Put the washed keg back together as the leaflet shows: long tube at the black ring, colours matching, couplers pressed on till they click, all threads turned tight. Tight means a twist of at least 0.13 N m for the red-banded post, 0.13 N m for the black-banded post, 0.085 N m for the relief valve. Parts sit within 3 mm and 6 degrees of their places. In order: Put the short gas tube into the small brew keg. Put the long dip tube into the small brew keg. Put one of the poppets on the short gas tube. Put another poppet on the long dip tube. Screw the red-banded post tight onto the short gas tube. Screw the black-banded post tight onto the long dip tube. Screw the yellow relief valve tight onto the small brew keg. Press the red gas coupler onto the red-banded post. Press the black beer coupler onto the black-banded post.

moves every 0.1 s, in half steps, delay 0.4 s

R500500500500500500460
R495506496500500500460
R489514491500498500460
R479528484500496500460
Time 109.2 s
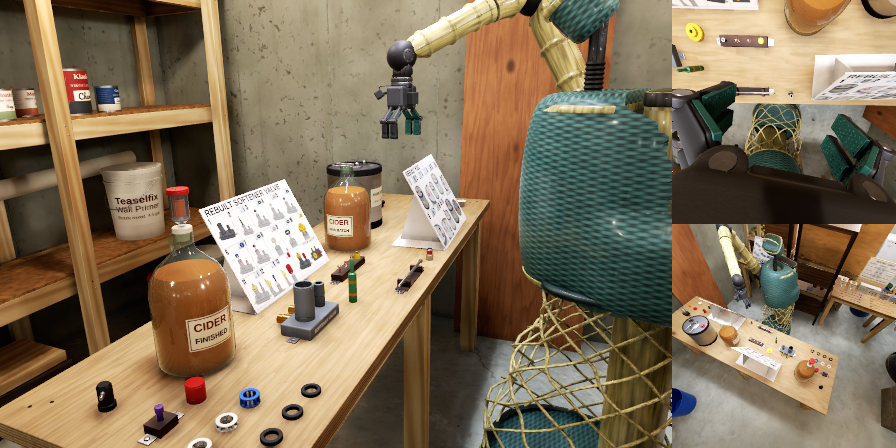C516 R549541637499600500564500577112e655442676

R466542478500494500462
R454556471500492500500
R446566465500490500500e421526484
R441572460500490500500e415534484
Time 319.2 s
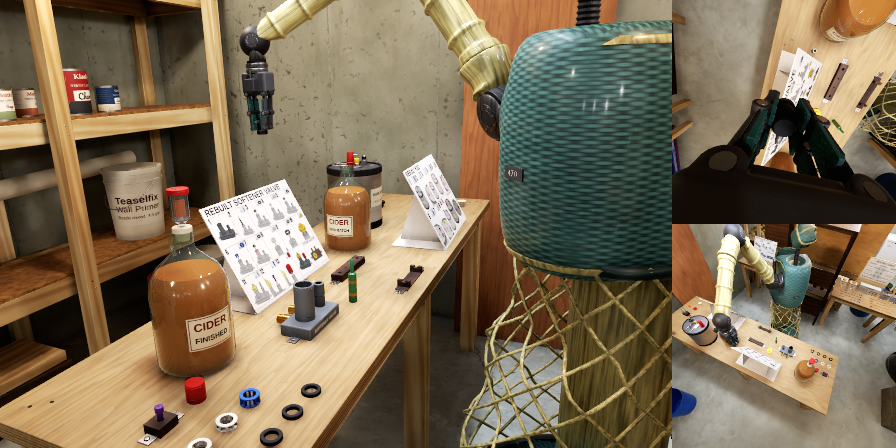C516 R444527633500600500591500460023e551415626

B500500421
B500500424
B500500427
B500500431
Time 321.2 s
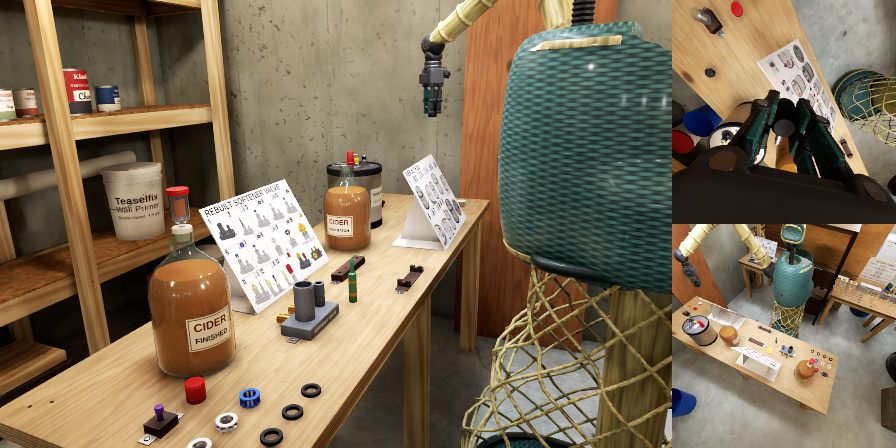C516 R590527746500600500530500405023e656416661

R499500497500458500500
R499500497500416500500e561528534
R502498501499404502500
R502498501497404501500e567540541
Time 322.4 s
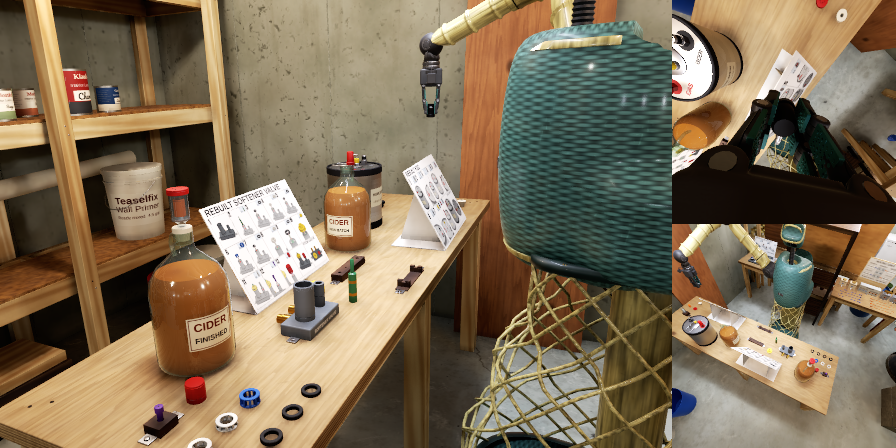C516 R588528746500600500599500489023e676429675

R437524518501466503500
R435524517501464503500
R436522515501464503500
R435520517502466501500e451536526
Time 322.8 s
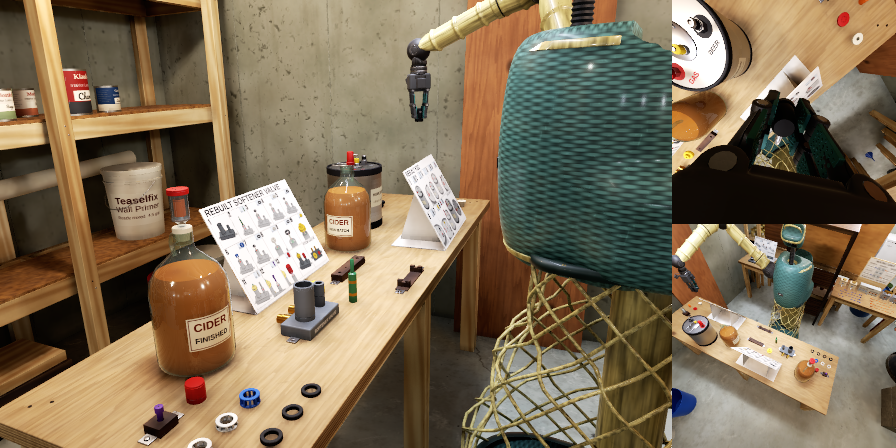C516 R576532750501600499599499512023e668434681

R437522518502466501500
R437524518499464502500
R436524515499464502500
R436524515502466501500
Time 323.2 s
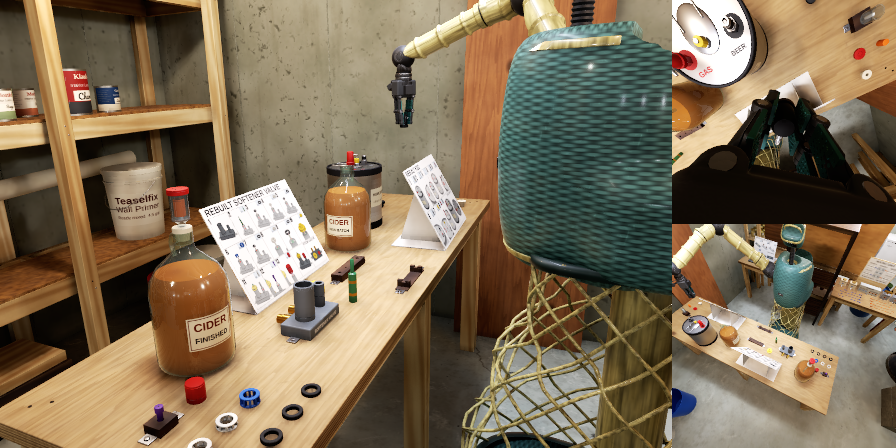C516 R562537754500600499592500538023e657441688

R438526516502466501500
R438528516501464503500
R440532517501464503500e451544517
R445536515501466503500e451546515
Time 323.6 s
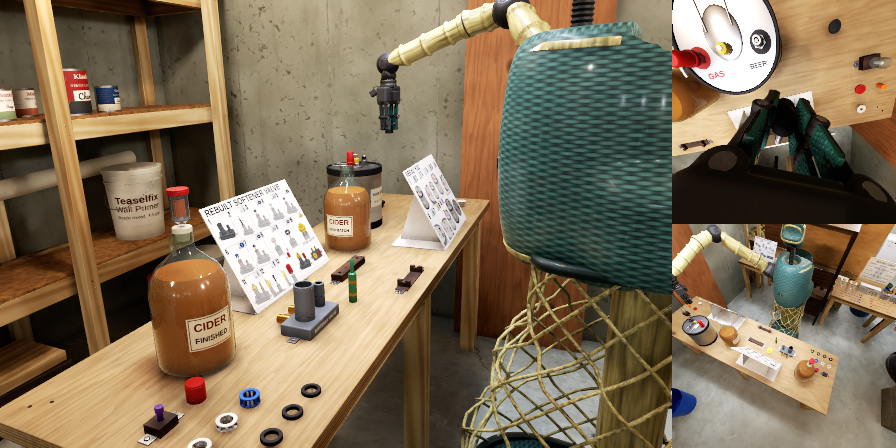C516 R548543758501600499579500562023e644450693

R453542512502468501500e456542511
R462544507502470501500
R479536504501480503500
R494526499
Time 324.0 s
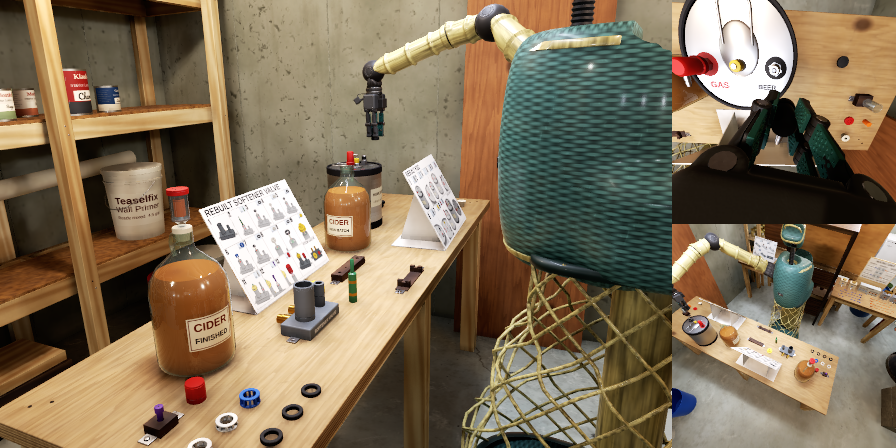C516 R535550762500600499559500581023e631459696

R501512498
R501502498500500500500
hold
hold
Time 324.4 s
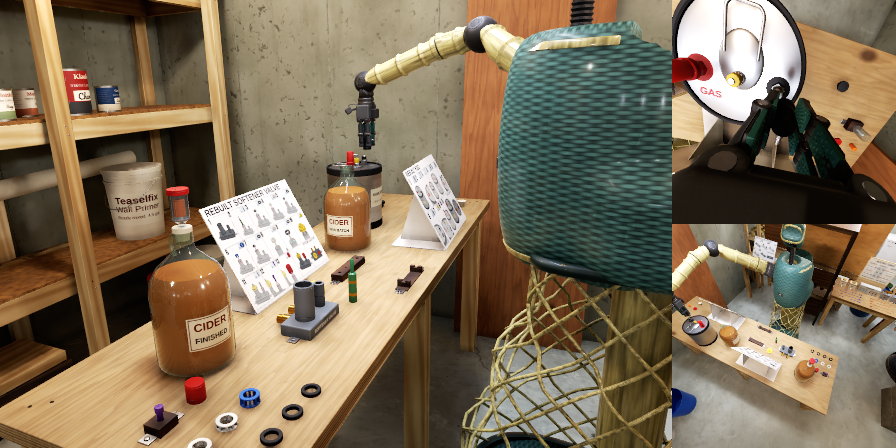C516 R528559764500600500543500590023e623467698

hold
hold
R503496499
hold
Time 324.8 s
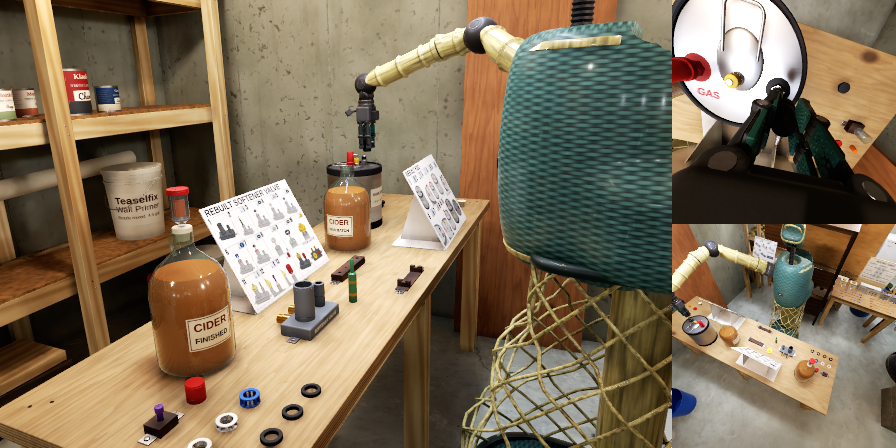C516 R528560764500600499543501590023e623468699

hold
hold
hold
R485502489501498498500
R473506481503496499500
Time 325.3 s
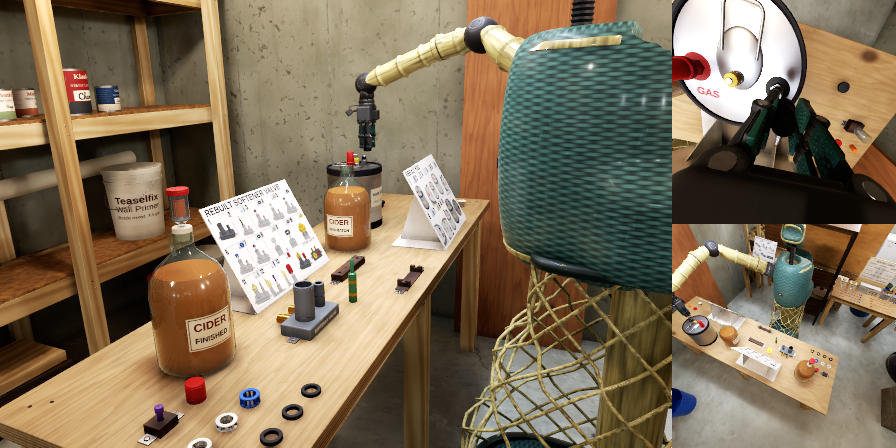C516 R528560764500600500543501590023e623468699

R479508484503496499500
R493510492
R501510498
R502512501
R498514499
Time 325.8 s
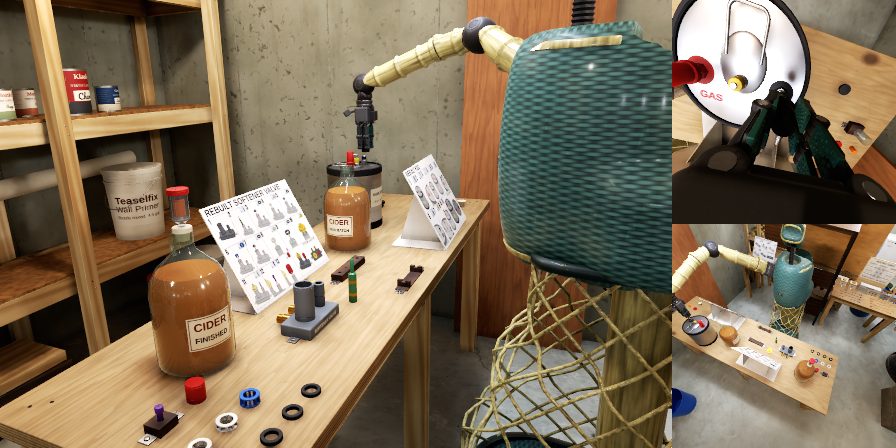C516 R525561762500600500542500591023e620468698

R499516497
R499516497
R501516498
R501510498
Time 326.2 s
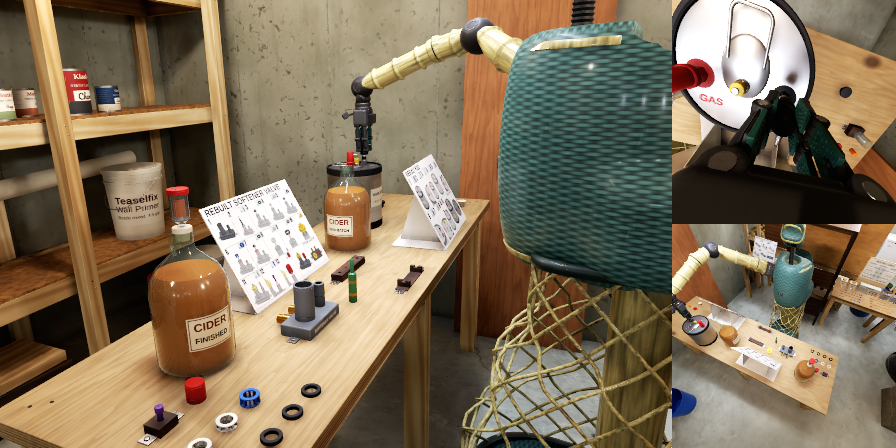C516 R525564762500600500541499591023e619468698

hold
hold
hold
R501502498
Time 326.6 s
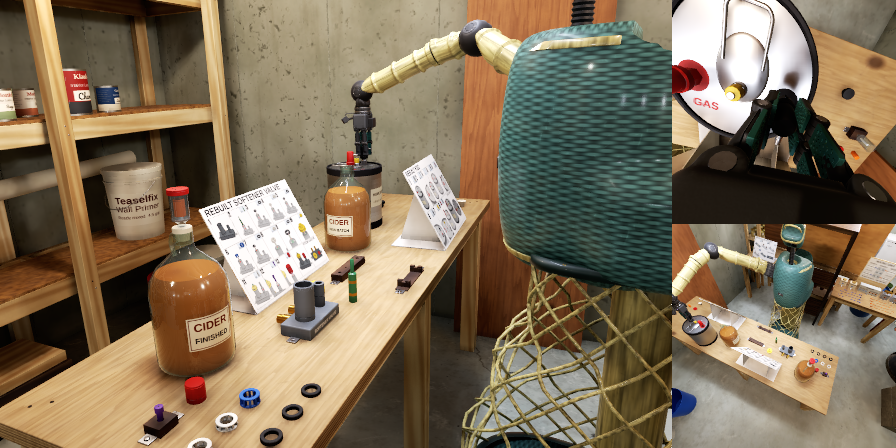C516 R524567762500600501541499591023e618470698

R501506498
R501510498
R501512498
R501516498
R501520498
R501522498
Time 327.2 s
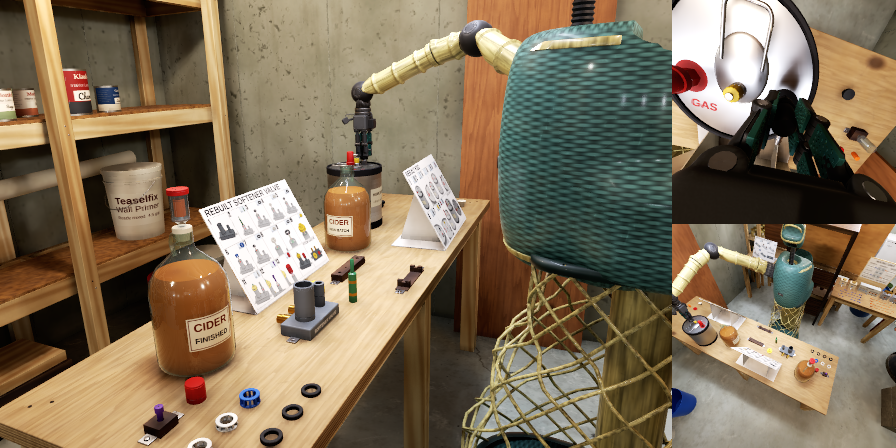C516 R524568762500600501541499591023e618470698

R501524498
R501524498
hold
hold
R501518498
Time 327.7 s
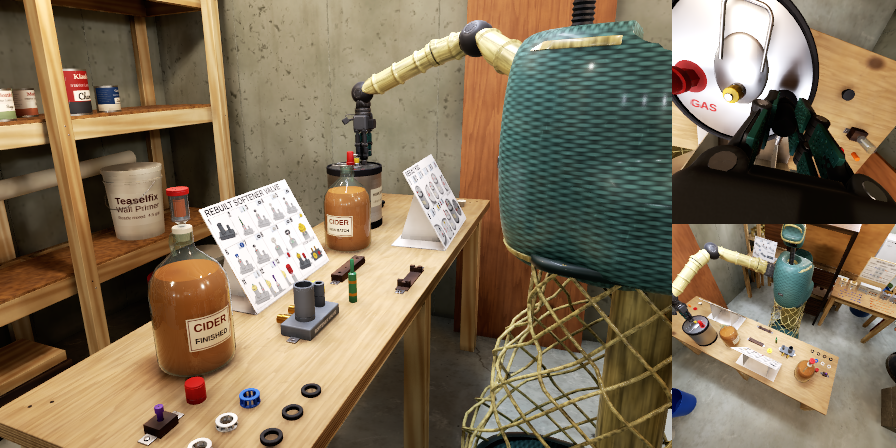C516 R524568762500600501541499591023e618470698

R501510498e505508504
R501502498
R501494498
hold
hold
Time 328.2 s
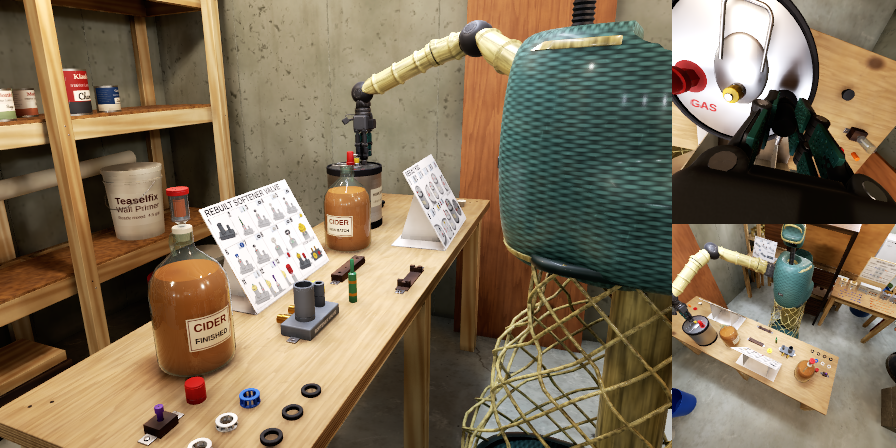C516 R524568762500600501541499591023e618470698

R503496499
R503500499500500500514
hold
hold
R497500497
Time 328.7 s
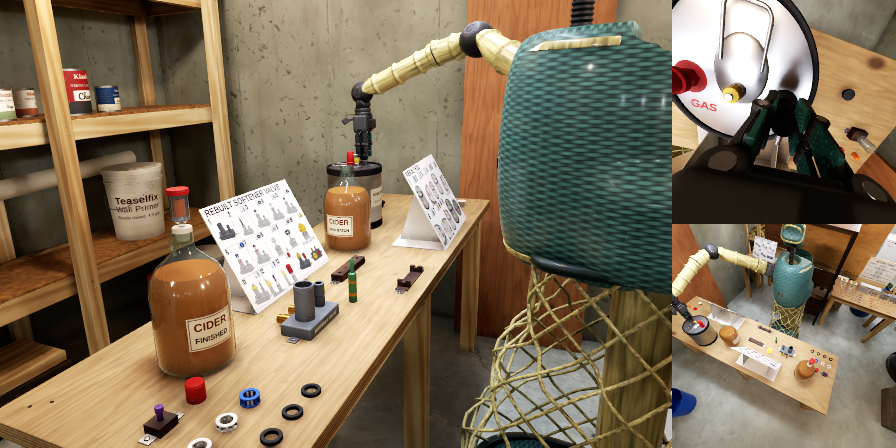C516 R524568762500600501541499591023e619471699

hold
hold
hold
hold
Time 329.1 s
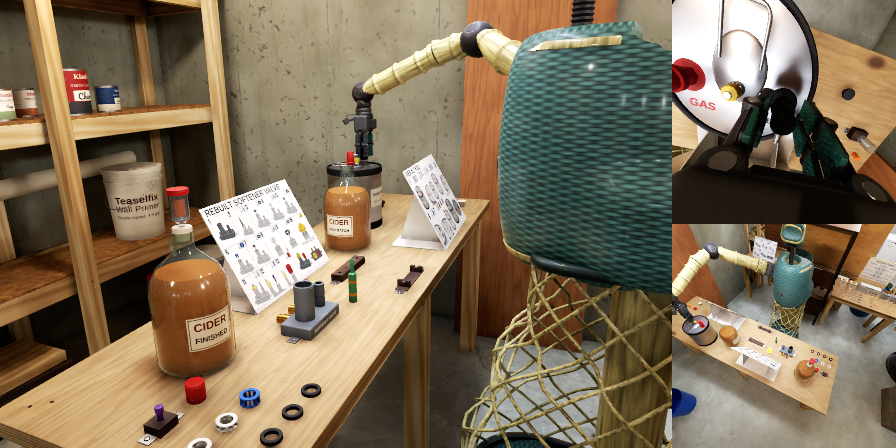C516 R525568762500600501541499591037e620471699

hold
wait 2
R499498497
hold
R498500499
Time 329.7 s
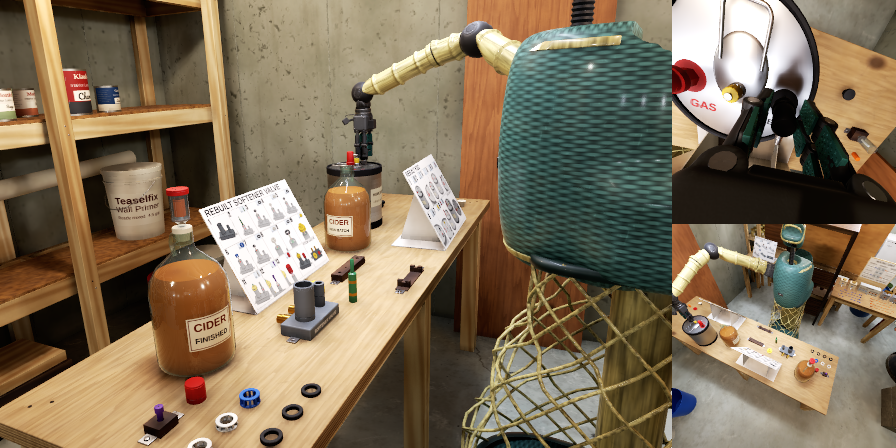C516 R524569762500600501541499591037e619471699

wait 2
R499488497
R499474497
R501458498
R501444498
R501438498
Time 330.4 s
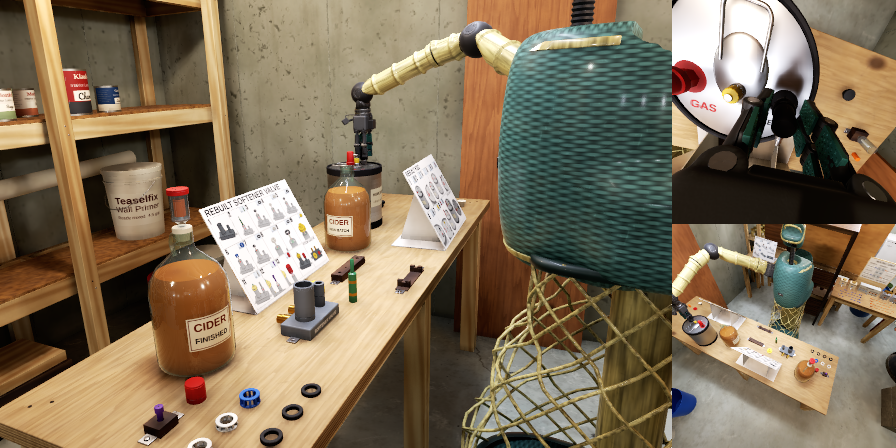C516 R524569762500600501541499591037e619471699

R499442497
R498454499
R500470500
R500486500
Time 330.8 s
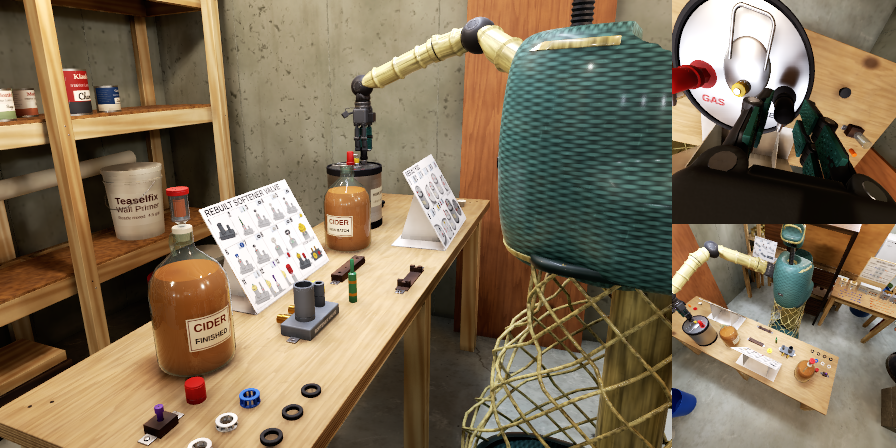C516 R524562762500600501541499591037e620467697

hold
hold
hold
hold
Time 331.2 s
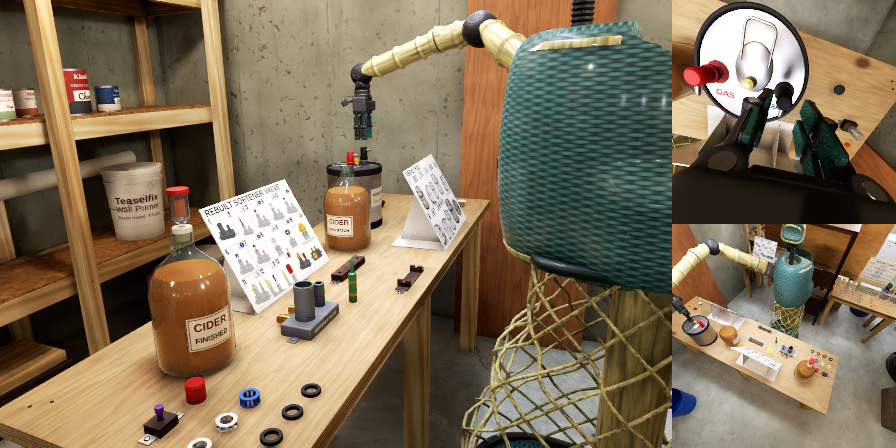C516 R524550762500600501541499591037e621463696

R501498498
hold
hold
hold
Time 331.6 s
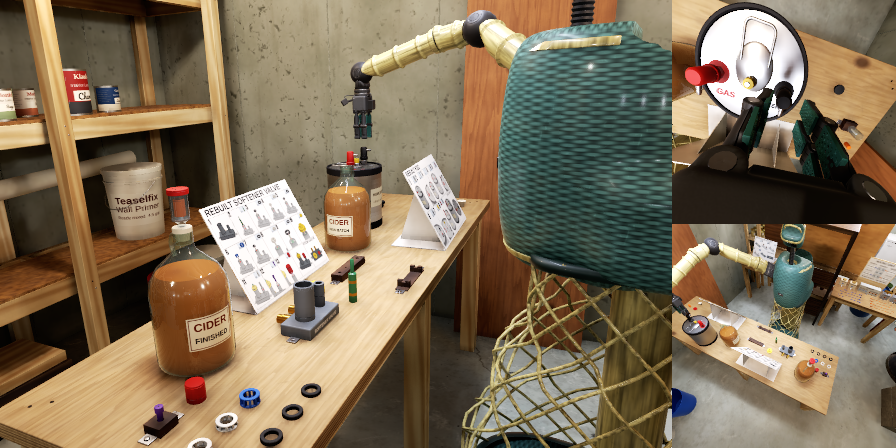C516 R524550762500600501541499591037e621463695

hold
hold
hold
hold
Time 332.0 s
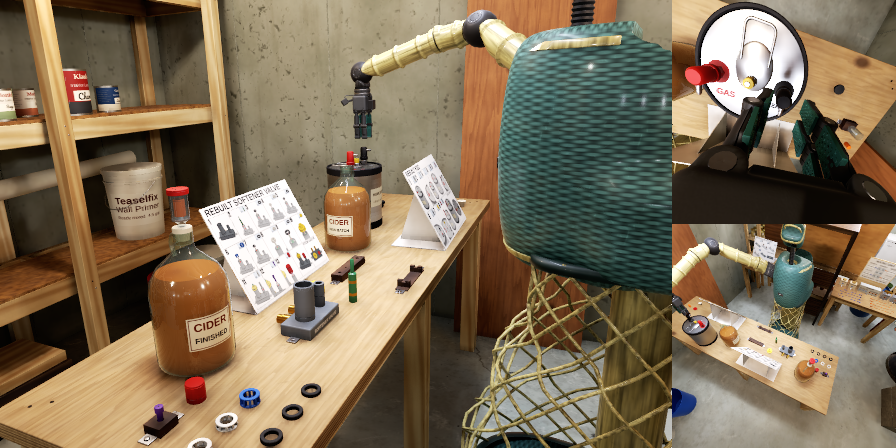C516 R524550762500600501541499591037e621463695

hold
hold
hold
hold
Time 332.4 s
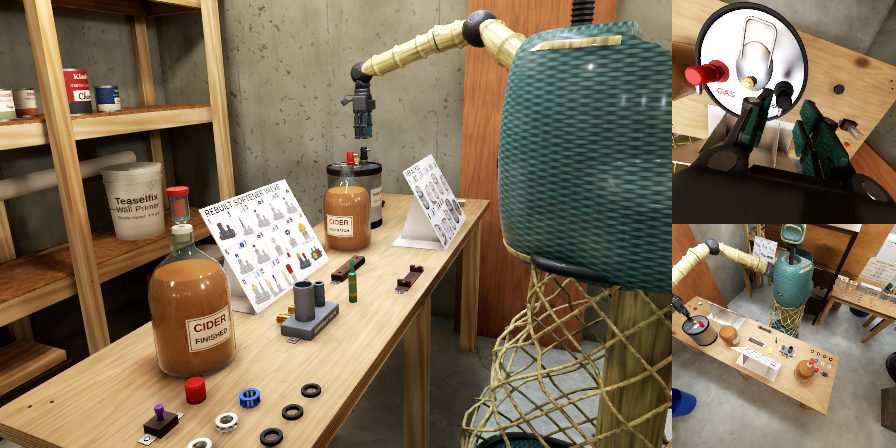C516 R524550762500600501541499591037e621463695

done
